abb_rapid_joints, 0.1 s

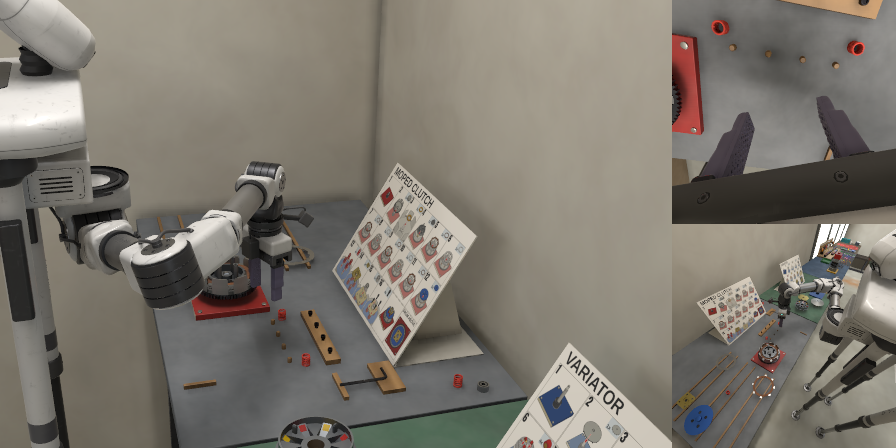R joints 80 100 -76 138 -73 92 37, 547 -50 131, 0 0 -100, 37 -93 0, 61. Torso joints 640. Base. Camera 229 -1473 903, 28 87 -40, 95 -30 3
MoveAbsJ [80.1,100.1,-75.7,137.9,-72.9,91.9,37.4], vmax, fine, tool0;
g_MoveTo 60.6;
Set_torso [639.8];
Set_base [0.0,0.0,0.0];

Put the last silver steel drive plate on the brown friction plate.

MoveAbsJ [76.9,101.3,-75.7,136.9,-72.1,91.4,40.7], vmax, fine, tool0;
Set_base [0.0,-0.1,0.0];
